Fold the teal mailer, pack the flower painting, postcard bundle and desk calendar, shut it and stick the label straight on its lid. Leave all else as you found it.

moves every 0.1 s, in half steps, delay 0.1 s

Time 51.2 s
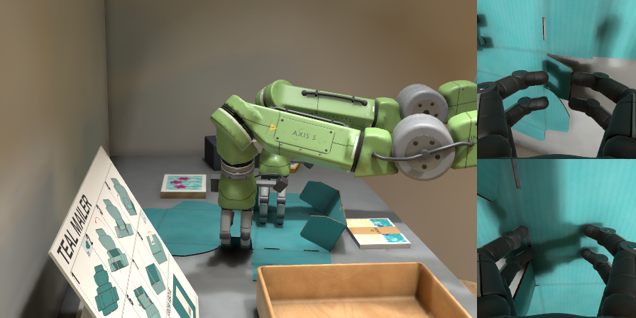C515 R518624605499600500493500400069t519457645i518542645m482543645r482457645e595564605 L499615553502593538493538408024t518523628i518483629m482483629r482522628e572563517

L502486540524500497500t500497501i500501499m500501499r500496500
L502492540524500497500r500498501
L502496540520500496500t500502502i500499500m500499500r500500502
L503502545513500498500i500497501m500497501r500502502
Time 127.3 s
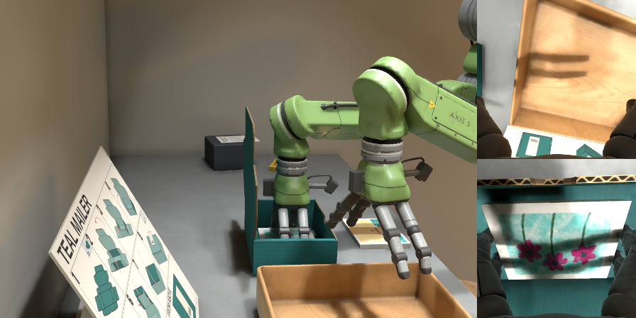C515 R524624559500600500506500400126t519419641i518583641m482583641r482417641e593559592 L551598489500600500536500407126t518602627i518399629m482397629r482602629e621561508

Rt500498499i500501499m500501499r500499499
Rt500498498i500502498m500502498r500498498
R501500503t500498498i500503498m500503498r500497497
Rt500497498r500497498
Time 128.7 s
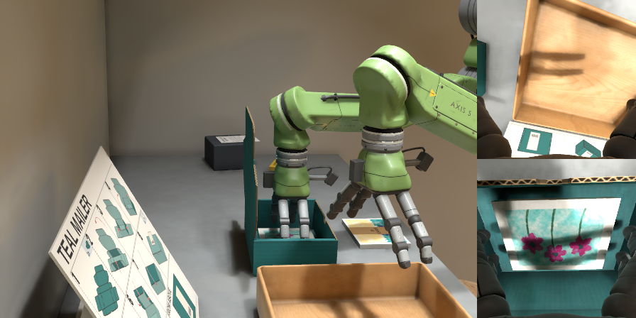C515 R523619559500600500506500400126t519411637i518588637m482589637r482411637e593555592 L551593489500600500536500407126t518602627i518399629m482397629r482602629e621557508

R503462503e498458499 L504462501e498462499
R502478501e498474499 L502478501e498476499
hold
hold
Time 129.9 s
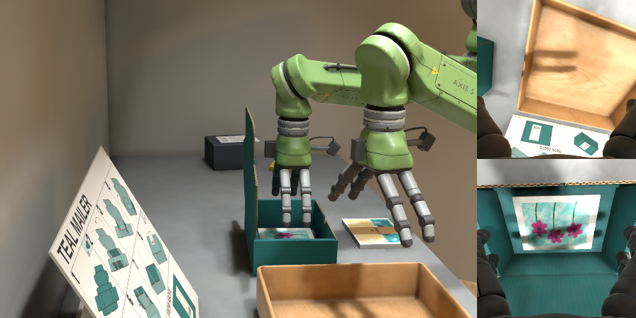C515 R524604559500600500506500400126t519411637i518588637m482589637r482411637e593544593 L551586489500600500536500407126t518602627i518399629m482397629r482602629e621549508

R568504536500498500500i500503498e561522532
R585518543
R587518544501498498500
R585520543501498498500
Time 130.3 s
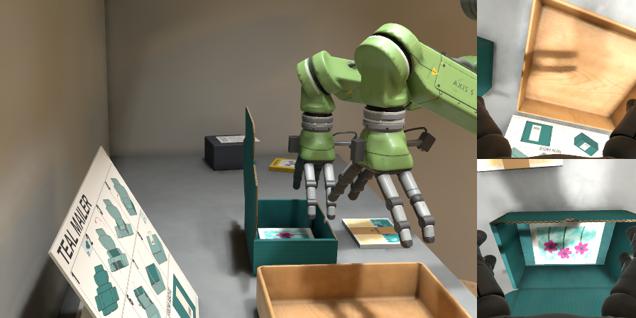C515 R537604566499600500507500400126t519408634i518591635m482592634r482408635e605547598 L551586489500600500536500407126t518602627i518399629m482397629r482602629e621549508

R582522545501498498500
R583522543501498498500
R585522543501498498500
R587522544501498498500
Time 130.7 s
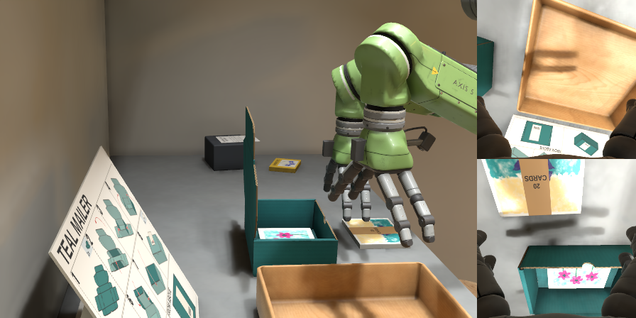C515 R555609575499600500509500400126t519408634i518591635m482592634r482408635e623552607 L551586489500600500536500407126t518602627i518399629m482397629r482602629e621549508

R583522543501498498500
R563526532
R540526521
R518518510
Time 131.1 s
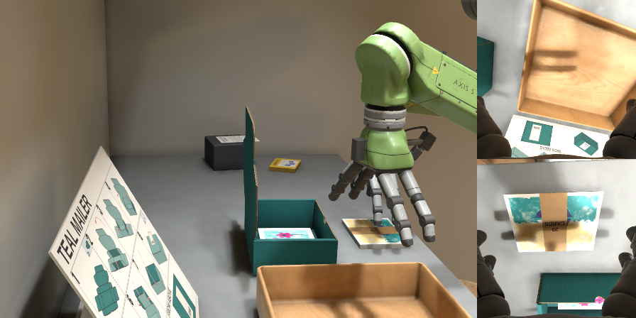C515 R570614582499600499510499400126t519408634i518591635m482592635r482408635e639553615 L551586489500600500536500407126t518602627i518399629m482397629r482602629e621549508

hold
hold
hold
R503514499
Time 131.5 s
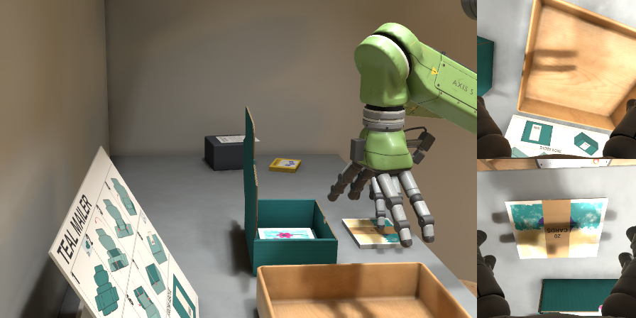C515 R571615583500600500510500400126t519408634i518591635m482592635r482408635e641554616 L551586489500600500536500407126t518602627i518399629m482397629r482602629e621549508

R501530498
R500536500
R500534500
R502528501
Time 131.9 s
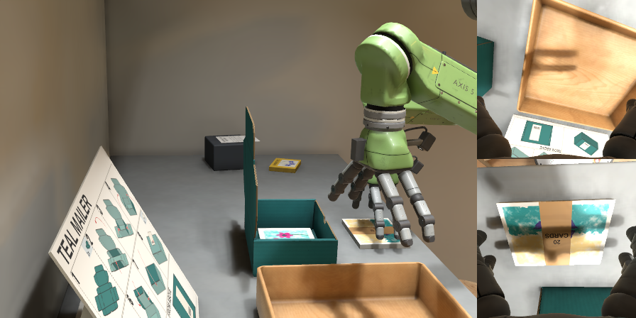C515 R571621583500600500510500400126t519408634i518591635m482592635r482408635e641556615 L551586489500600500536500407126t518602627i518399629m482397629r482602629e621549508

R504520501
R502510501
hold
hold
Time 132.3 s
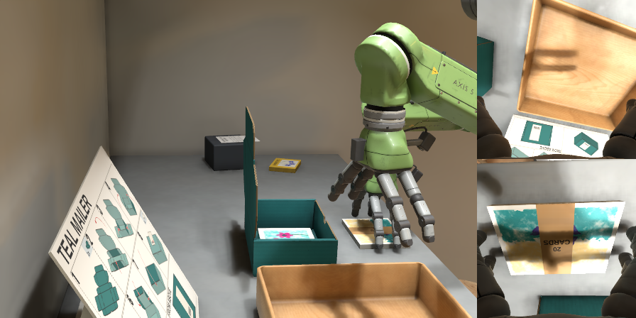C515 R571625583500600500510500400126t519408634i518591635m482592634r482408635e641558616 L551586489500600500536500407126t518602627i518399629m482397629r482602629e621549508

Rt500501501i500497502m500497502r500503502
Rt500507505i500491506m500492506r500509506
Rt500510508i500488509m500488509r500512509
Rt500510508i500488508m500489508r500511508
Rt500509506i500489506m500488507r500511507
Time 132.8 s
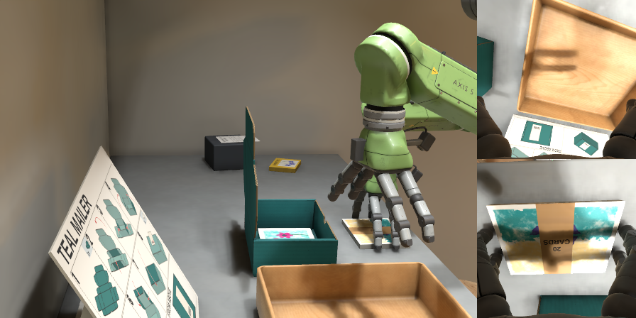C515 R571625583500600500510500400126t519416640i518583641m482584641r482416641e641558615 L551586489500600500536500407126t518602627i518399629m482397629r482602629e621549508

Rt500508505i500498501m500494504r500506504
Rt500502500i500491503m500493503r500508503
Rt500510503i500478507m500480507r500521507
Rt500518505i500464509m500466508r500533508
Rt500521506i500463509m500464508r500537509
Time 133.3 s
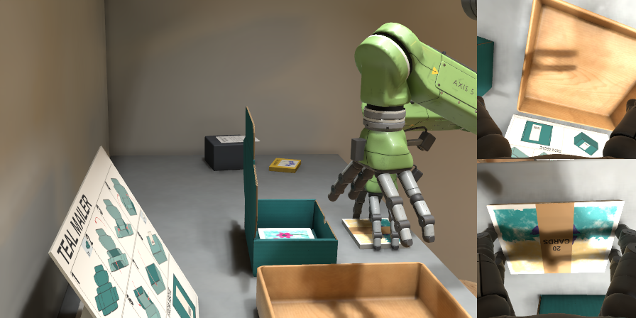C515 R571625583500600500510500400126t519420643i518579643m482580644r482420643e641558616 L551586489500600500536500407126t518602627i518399629m482397629r482602629e621549508

hold
Rm500466508
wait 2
R504484501
R504466501e500502500
R500456500
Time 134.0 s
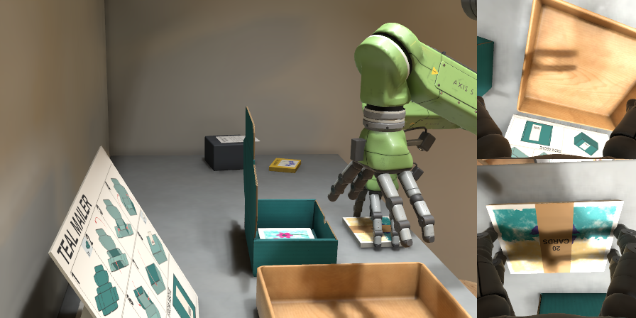C515 R571623583500600500509500400126t519420643i518579644m482579644r482420643e641557616 L551586489500600500536500407126t518602627i518399629m482397629r482602629e621549508

R500452500
R500432500
R495416496
R475418486
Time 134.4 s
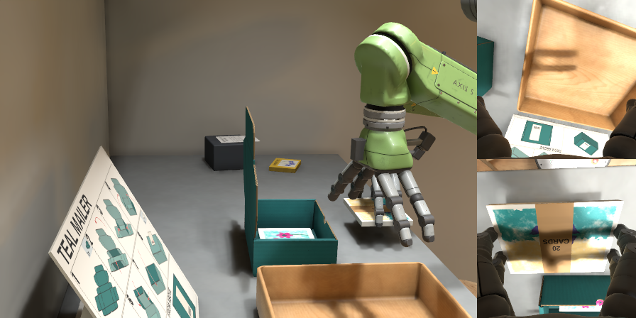C515 R571610583500600500510500400126t519420643i518579644m482579644r482420643e641555616 L551586489500600500536500407126t518602627i518399629m482397629r482602629e621549508

R450434474
R429460465
R416482459501502498500
R413494456
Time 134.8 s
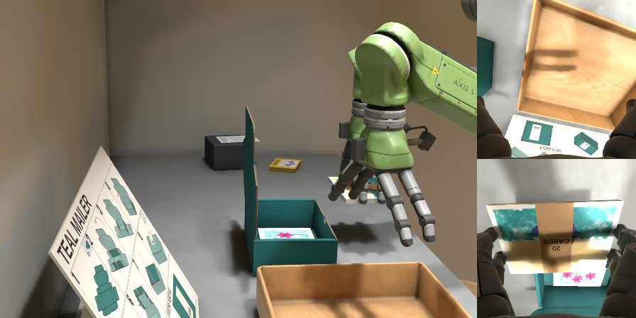C515 R559599577500600500509500400126t519420643i518579644m482579644r482420643e629554610 L551586489500600500536500407126t518602627i518399629m482397629r482602629e621549508

R416496455499502502500
R418496455499502504500
R415498457499502504500
R415500457
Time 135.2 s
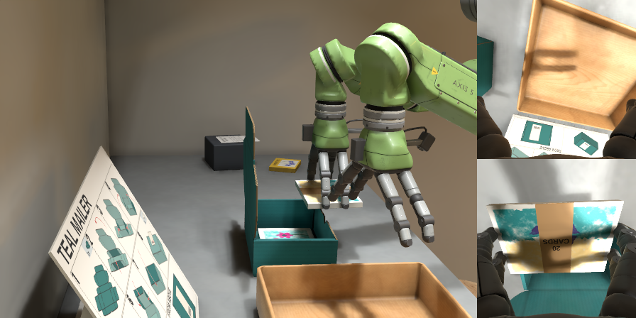C515 R540599567501600500508500400126t519420643i518579644m482579644r482420643e610551601 L551586489500600500536500407126t518602627i518399629m482397629r482602629e621549508

R419502458499502504500
R439510468
R464522482t500521507m500467508
R485534493
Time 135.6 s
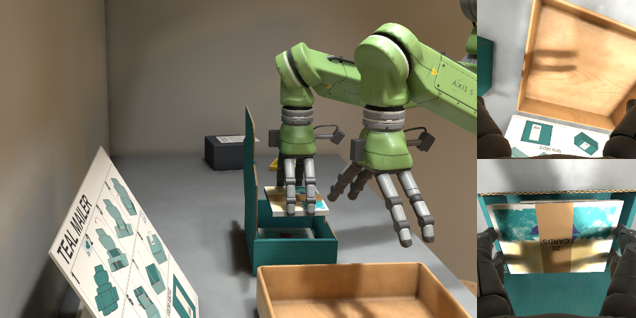C515 R525601559501600501507500400126t519420643i518579644m482579644r482420643e594548593 L550587489500600500536500407126t518602627i518399629m482397629r482602629e621549508

R498544499
R502548501
R502548501
R501546503
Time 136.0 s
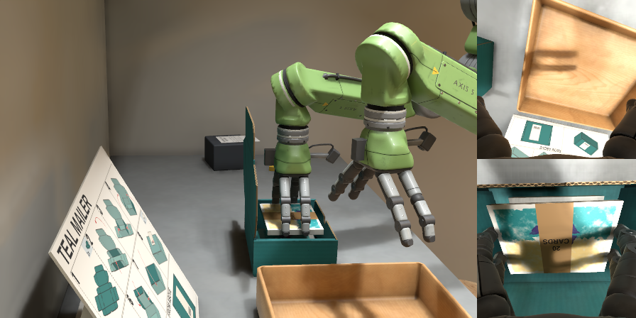C515 R524610559500600500507500400126t519420643i518579644m482579644r482420643e593552592 L551586489500600500536500407126t518602627i518399629m482397629r482602629e621549508

R501546503
R502534501
R504520501
R504508501
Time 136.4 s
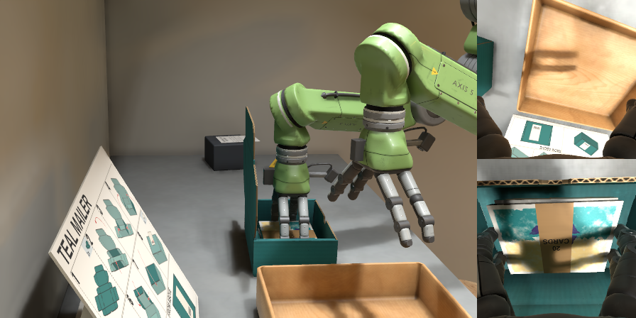C515 R523619559500600500507500400126t519420643i518579644m482579644r482420643e593556593 L551586489500600500536500407126t518602627i518399629m482397629r482602629e621549508

hold
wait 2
R501500503t500511504i500482506m500484505r500518506
Rt500501500i500500501m500500501r500500501
Rt500499499i500501499m500501499r500499499
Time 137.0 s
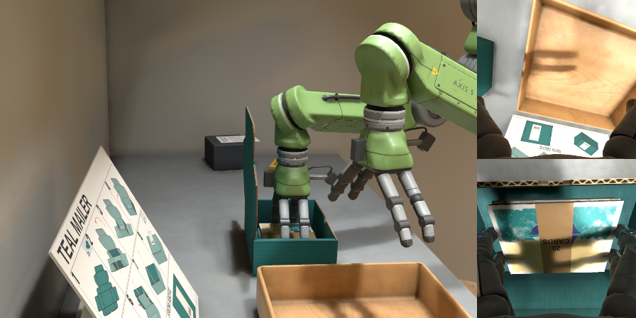C515 R524620559500600500507500400126t519420643i518580643m482580643r482419643e594557593 L551586489500600500536500407126t518602627i518399629m482397629r482602629e621549508

Rt500498499i500501499m500501499r500498499
Rt500498499i500501499m500501499r500498499
Rt500497498i500502498m500502498r500498498
R502498501t500494495i500507495m500507495r500494495
Rt500495496m500506496r500495496
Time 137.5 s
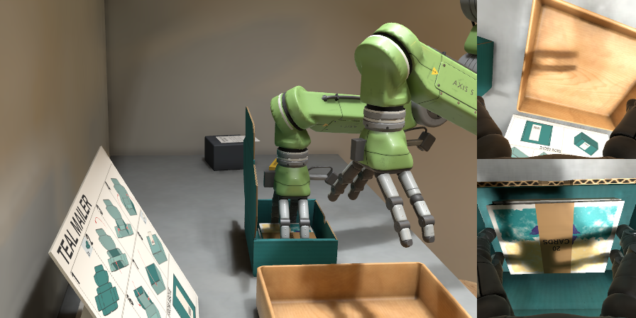C515 R524620559500600500507500400126t519416641i518582641m482582641r482417641e594557593 L551586489500600500536500407126t518602627i518399629m482397629r482602629e621549508

Rt500497498i500505497
hold
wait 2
R502464501 Lt500494505i500507504m500507504r500494504
R502428501 Lt500488510i500512508m500513508r500488508
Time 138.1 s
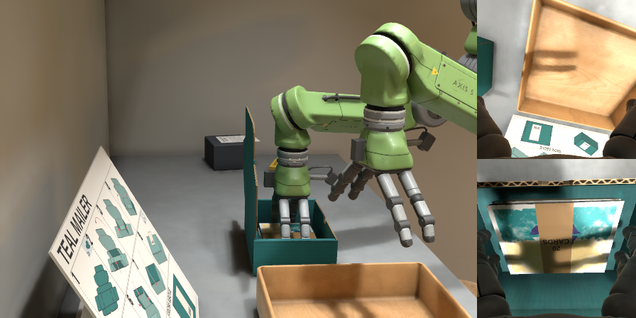C515 R524620559500600500507500400126t519412638i518588638m482588638r482412638e594557593 L551586489500600500536500407126t518602627i518399629m482397629r482602629e621549508

R502410501 Li500513508m500513507r500487508
R503418509t500502502i500497502m500497502r500504502 Lt500489508i500512508m500510506r500489507
R505452545501504498500t500508506i500491506m500491506r500509506 Lt500488508i500510506m500509506r500491506
R507488586501506498500t500512508i500488508m500488508r500513508 Lt500488508i500512508m500512508r500489507
